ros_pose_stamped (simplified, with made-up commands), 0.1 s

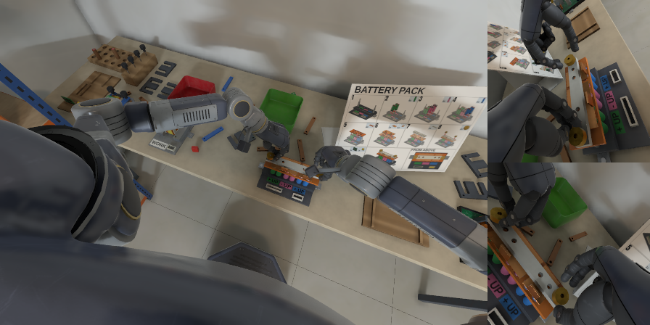R 449 -93 963, 0 0 -100, 94 35 0, 33, tips 15 23 124, 24 70 126, 6 71 125, -10 40 66, -21 39 59. L 458 62 951, 1 -2 -100, -26 96 -2, 0, tips 6 -53 118, 26 -53 125, 9 -58 126, -10 -43 56, -22 -42 51. Base. Head 22 62. Camera 95 22 1559, 43 18 -88, 37 -93 0
right_pose: {position: {x: 0.4495, y: -0.0926, z: 0.9631}, orientation: {x: -0.571, y: -0.821, z: 0.001, w: 0.001}}
right_gripper: {position: 0.0330}
right_thumb: {thumb_x: 0.0149, thumb_y: 0.0228, thumb_z: 0.1242}
right_index: {index_x: 0.0237, index_y: 0.0704, index_z: 0.1255}
right_middle: {middle_x: 0.0062, middle_y: 0.0713, middle_z: 0.1251}
right_ring: {ring_x: -0.0100, ring_y: 0.0399, ring_z: 0.0658}
right_little: {little_x: -0.0214, little_y: 0.0390, little_z: 0.0594}
left_pose: {position: {x: 0.4579, y: 0.0625, z: 0.9511}, orientation: {x: -0.133, y: 0.991, z: -0.008, w: 0.003}}
left_gripper: {position: 0.0000}
left_thumb: {thumb_x: 0.0061, thumb_y: -0.0528, thumb_z: 0.1179}
left_index: {index_x: 0.0257, index_y: -0.0535, index_z: 0.1251}
left_middle: {middle_x: 0.0086, middle_y: -0.0579, middle_z: 0.1262}
left_ring: {ring_x: -0.0099, ring_y: -0.0428, ring_z: 0.0564}
left_little: {little_x: -0.0222, little_y: -0.0421, little_z: 0.0510}
base: {forward: 0.0000, left: 0.0000, turn_left: 0.000}
head: {pan: 0.380, tilt: 1.082}

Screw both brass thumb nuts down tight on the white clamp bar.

right_pose: {position: {x: 0.4490, y: -0.0918, z: 0.9575}, orientation: {x: -0.571, y: -0.821, z: 0.000, w: -0.001}}
right_thumb: {thumb_x: 0.0152, thumb_y: 0.0222, thumb_z: 0.1243}
right_index: {index_x: 0.0238, index_y: 0.0701, index_z: 0.1256}
right_middle: {middle_x: 0.0061, middle_y: 0.0721, middle_z: 0.1256}
right_ring: {ring_x: -0.0100, ring_y: 0.0398, ring_z: 0.0657}
right_little: {little_x: -0.0211, little_y: 0.0391, little_z: 0.0592}
left_pose: {position: {x: 0.4564, y: 0.0663, z: 0.9504}, orientation: {x: -0.133, y: 0.991, z: -0.005, w: 0.001}}
left_gripper: {position: 0.0217}
left_thumb: {thumb_x: 0.0111, thumb_y: -0.0248, thumb_z: 0.1239}
left_index: {index_x: 0.0247, index_y: -0.0685, index_z: 0.1261}
left_middle: {middle_x: 0.0066, middle_y: -0.0699, middle_z: 0.1262}
left_ring: {ring_x: -0.0099, ring_y: -0.0408, ring_z: 0.0654}
left_little: {little_x: -0.0212, little_y: -0.0402, little_z: 0.0570}
base: {forward: -0.0001, left: -0.0002, turn_left: -0.001}
head: {pan: 0.381, tilt: 1.082}
